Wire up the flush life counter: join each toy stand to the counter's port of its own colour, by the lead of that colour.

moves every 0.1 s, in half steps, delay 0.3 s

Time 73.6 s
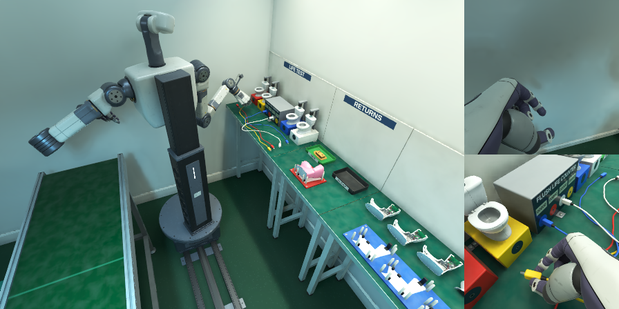C538 R528706660536578551562520425001t517535624i517556626m507545563r490543556l478542551e446699595 L317690582552582525544500410012t515472624i515435625m506456574r490460566l478461559e297647465

R520518497501522504500
R518520499
R514514500
hold
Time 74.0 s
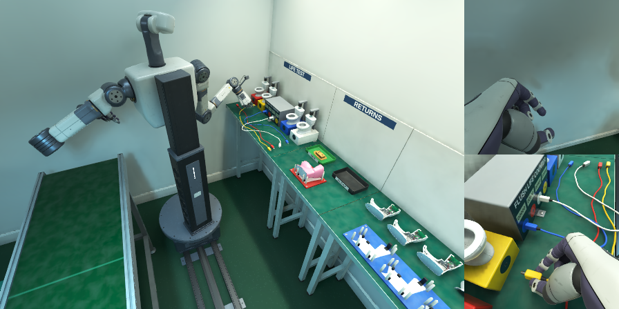C538 R532708657545579541537525411002t517534624i516557626m507546562r490543556l478542551e446696605 L317690582552582525544500410012t515472624i515435625m506456574r490460566l478461559e297647465

hold
hold
R507498504497502508500
R514496509494504517500
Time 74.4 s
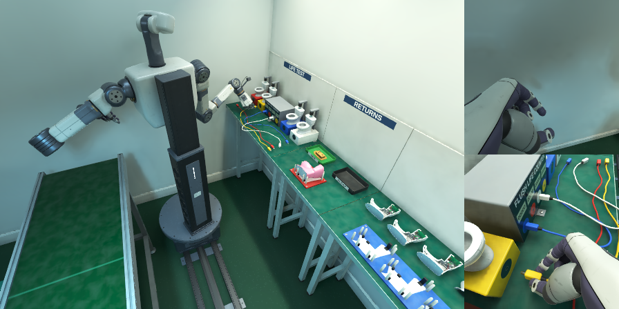C538 R535711657545580540535525410002t517534625i516556626m507546562r490543556l478542551e448696606 L317690582552582525544500410012t515472624i515435625m506456574r490460566l478461559e297647465

R520496511493506524500
R518498510491504525500e529474555
R517496509491504523500e518470561
R516496507491504520500e511466562
R514498506496504513500e504472550
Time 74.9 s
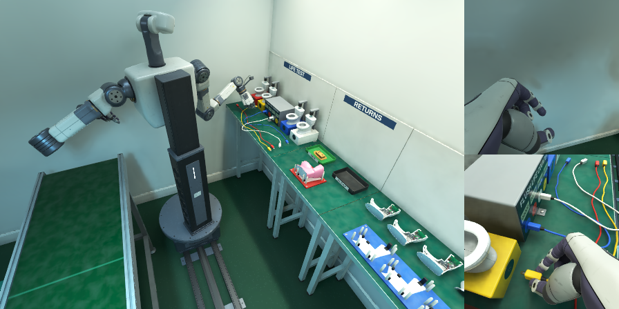C538 R536710658539585537531525408002t517534625i516556626m507546562r490543556l478542551e452694612 L317690582552582525544500410012t515472624i515435625m506456574r490460566l478461559e297647465

R513498504e501480533
R511500503
R508500503
R506500503
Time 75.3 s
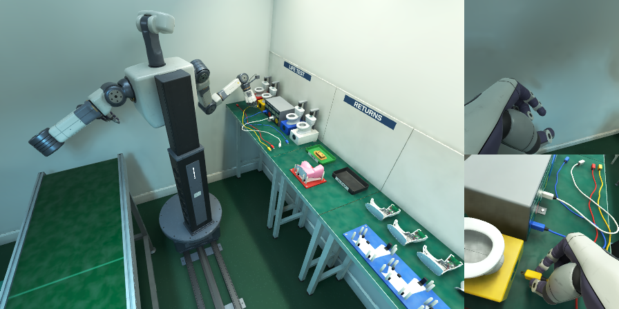C538 R539710659528591531525525406002t517534625i516556626m507546562r490543556l478542551e454688624 L317690582552582525544500410012t515472624i515435625m506456574r490460566l478461559e297647465

R506500503
R506500503500502500500
R507500501499504501500
R507500504499508501500e506488517
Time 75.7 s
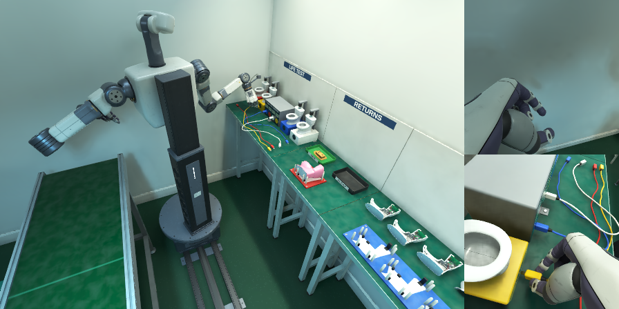C538 R541710660527591531525525406002t517534625i516556626m507546562r490543556l478542551e455686625 L317690582552582525544500410012t515472624i515435625m506456574r490460566l478461559e297647465

R507500504499510501500t501515495i503484494e501484524
Rt501517494i503482492
Rt501515495i503484493
Rt500514496i502486495
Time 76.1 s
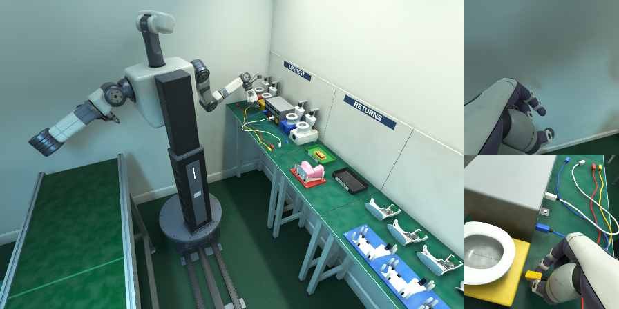C538 R542710660527591530522524406002t516534624i516557626m507546562r490543556l478542551e456685627 L317690582552582525544500410012t515472624i515435625m506456574r490460566l478461559e297647465

hold
hold
hold
hold
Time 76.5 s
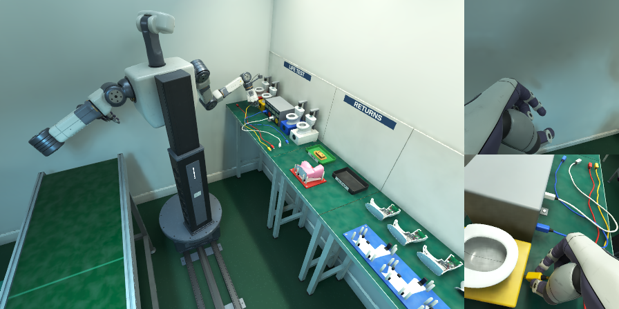C538 R542710660528591529519524405002t515534624i516556626m507546562r490543556l478542551e456684629 L317690582552582525544500410012t515472624i515435625m506456574r490460566l478461559e297647465

hold
hold
hold
hold
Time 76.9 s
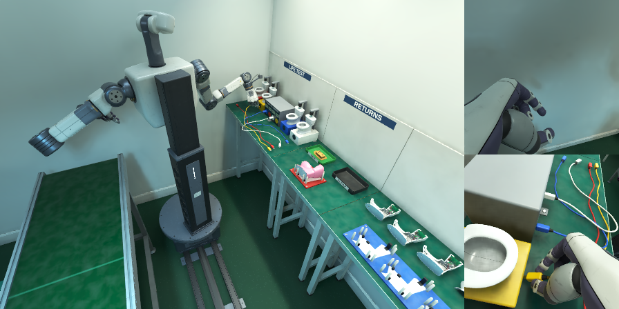C538 R543710660528591529520524405002t514534625i516557626m507546562r490543556l478542551e456684629 L317690582552582525544500410012t515472624i515435625m506456574r490460566l478461559e297647465

hold
R492500497500494500500
R483500491501488499500
R475502489
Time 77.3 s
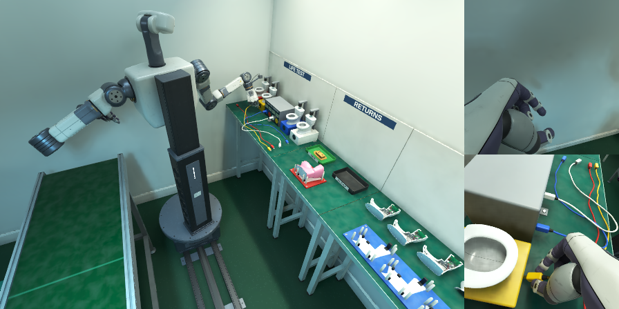C538 R542710660528591529520524405002t514534625i516557626m507546562r490543556l478542551e456684629 L317690582552582525544500410012t515472624i515435625m506456574r490460566l478461559e297647465

R472500488
R473500490
R477500491
R486500494
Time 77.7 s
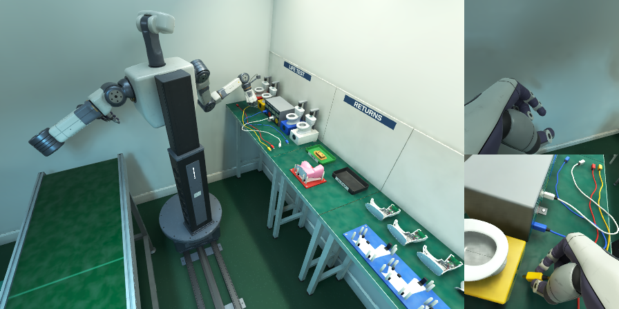C538 R539710659527591531525525406002t514534625i516557626m507546562r490543556l478542551e453686627 L317690582552582525544500410012t515472624i515435625m506456574r490460566l478461559e297647465

hold
hold
hold
R494498500500492497500
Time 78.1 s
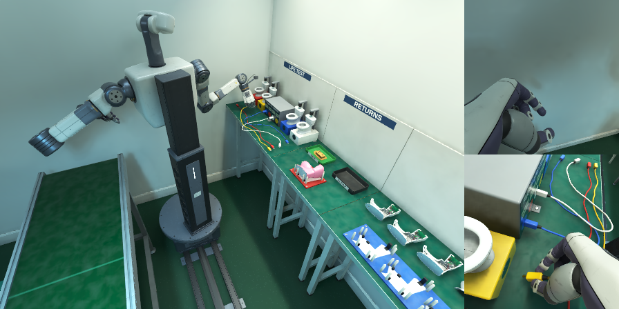C538 R535710657527591531525525406002t514534625i516557626m507546562r490543556l478542551e449687625 L317690582552582525544500410012t515472624i515435625m506456574r490460566l478461559e297647465

R487494498500482494500
R477492497501472490500
R473490501501466490500
R472492508502462487500
R472494514502460487500
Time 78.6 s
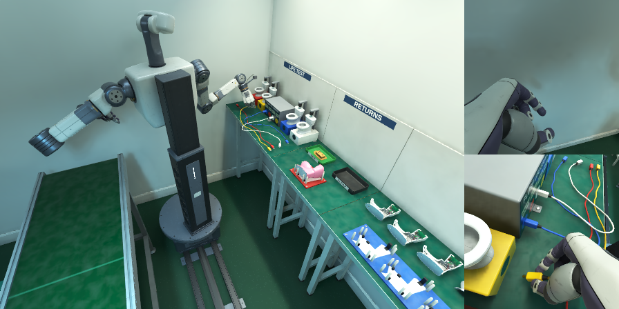C538 R534710657527591533530524408002t514534625i516557626m507546562r490543556l478542551e447688623 L317690582552582525544500410012t515472624i515435625m506456574r490460566l478461559e297647465

R473498518502460487500
R476498521502462487500
R479500524502462487500e493518448
R480502522502462487500
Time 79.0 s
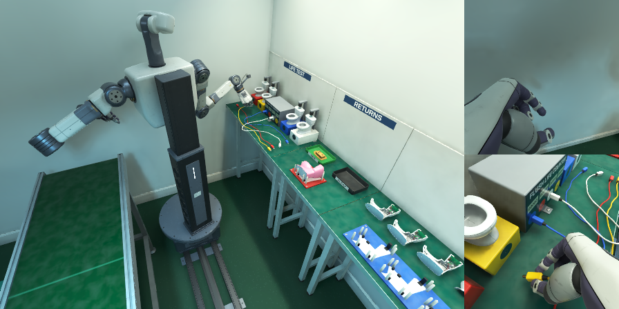C538 R529708659525588540553522418002t514534625i516557626m507546562r490543556l478542551e441692614 L317690582552582525544500410012t515472624i515435625m506456574r490460566l478461559e297647465

R483504523502460487500
R486506523502460487500e516518439
R487510521502460487500e536522428
R490512518502460487500t502515495i503484494e553520420
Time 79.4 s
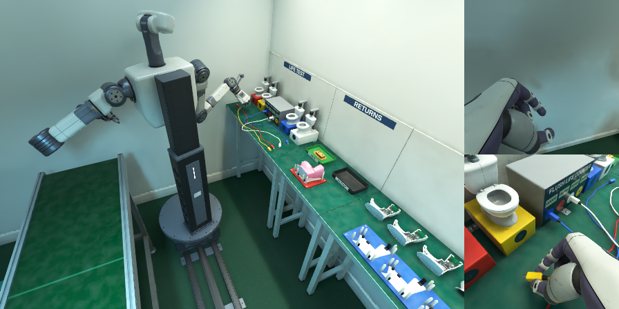C538 R524708663521586546574517435002t514534625i516557626m507546562r490543556l478542551e439695605 L317690582552582525544500410012t515472624i515435625m506456574r490460566l478461559e297647465

R491514517503460489500e559516417
R494514514503460489500t502518494i503482493e567508417
R496516510503462489500t502520493i503479491e567504420
R497518508502462487500t503523491i505476489e557498427
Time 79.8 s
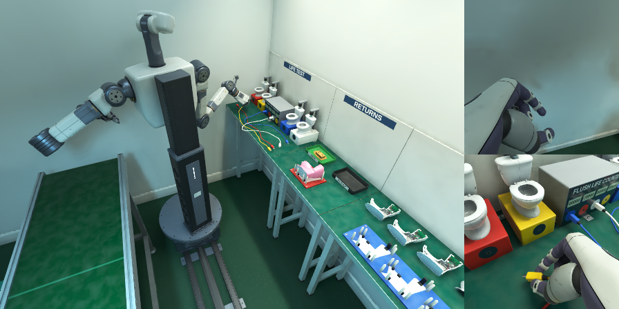C538 R521710668516584552590510457002t514534625i516557626m507546562r490543556l478542551e445699592 L317690582552582525544500410012t515472624i515435625m506456574r490460566l478461559e297647465

R499518507501468490500t503525490i503474488e539496445
R499520504501478493500t506523491i500477489e523496463
R499520501500488497500t507515495i502485494r500501500e510498479
R500518500t507513496i503487495
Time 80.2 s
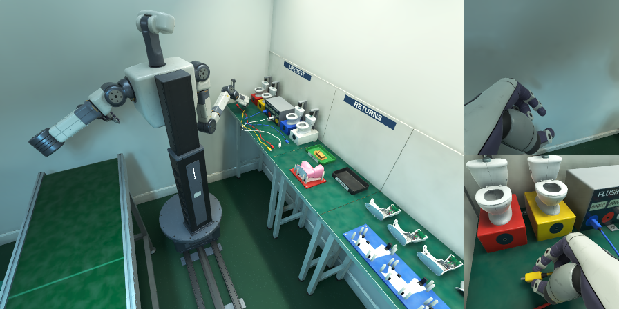C538 R520713670508582556598503481000t512535624i521555626m507546562r490543556l478542551e457700577 L317690582552582525544500410012t515472624i515435625m506456574r490460566l478461559e297647465

R500512500t505514496
R500506500
Rt502514496i501486495
hold
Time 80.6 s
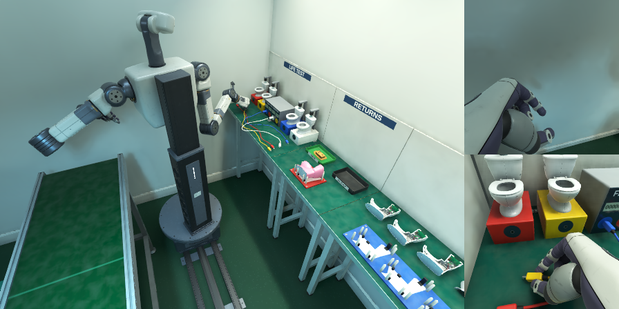C538 R520716671505582557600500492002t515534625i517556626m507546562r490543556l478542551e460700572 L317690582552582525544500410012t515472624i515435625m506456574r490460566l478461559e297647465

hold
hold
Rt502510497i501489496
Rt500503499i500496499
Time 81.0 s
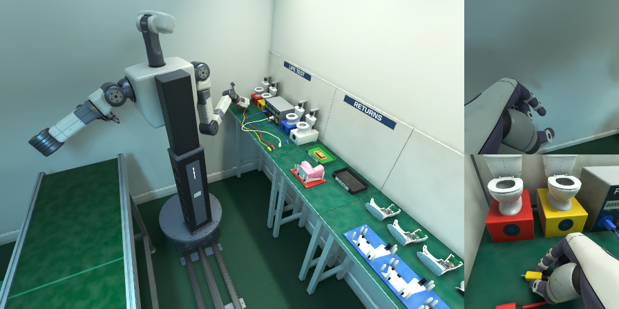C538 R520717671505582557600500492002t515534625i517557626m507546562r490543556l478542551e459700572 L317690582552582525544500410012t515472624i515435625m506456574r490460566l478461559e297647465

Rt500499500i500501500
Rt500497500i500503500
Rt500495500i500505500
Rt500492499i499510499m500499505r500498504l500498504
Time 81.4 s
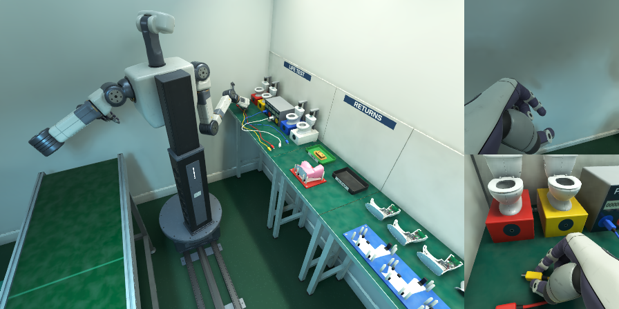C538 R520717671505582557600500492003t515534625i517557626m507546562r490543556l478542551e459700572 L317690582552582525544500410012t515472624i515435625m506456574r490460566l478461559e297647465

Rt500496499i499507499m500498507r500499503l500499503
Rt500499500i499503500m500499508r500498506l501498505
Ri499500500m500500503r500499504l501499503
Rt500501500m500500502r500500504
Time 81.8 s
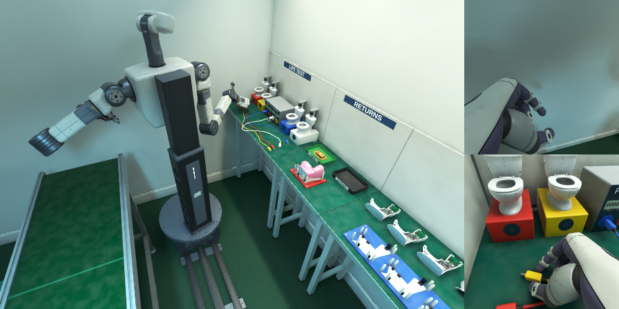C538 R520717671505582557600500492011t515528625i516563626m507545563r490543557l478541551e459700572 L317690582552582525544500410012t515472624i515435625m506456574r490460566l478461559e297647465

R501498499t500501500m499500502r500500502l500500502
R500486489r500500502e517496483
R499474479m500500502r500500502l500500502e531494469
R497466472m500500502r500500502e529492466
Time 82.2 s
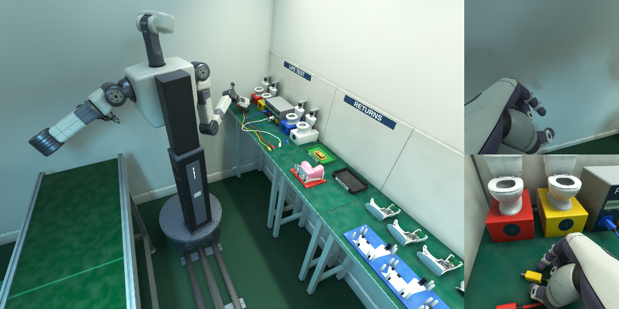C538 R520717671505582557600500492013t515527624i515566626m507544570r490541563l479539556e459700572 L317690582552582525544500410012t515472624i515435625m506456574r490460566l478461559e297647465

R499466470m500500502r500499501l501500502e514494472
R497472475r500499501e513494476
R497482483m500500501e517494480
R499490493e516496487
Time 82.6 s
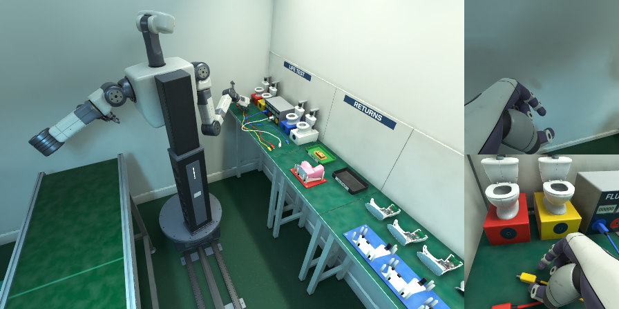C538 R520713668505582557600500492012t515528624i515566625m506544573r490541565l478539558e464699567 L317690582552582525544500410012t515472624i515435625m506456574r490460566l478461559e297647465

hold
hold
R500500500
hold
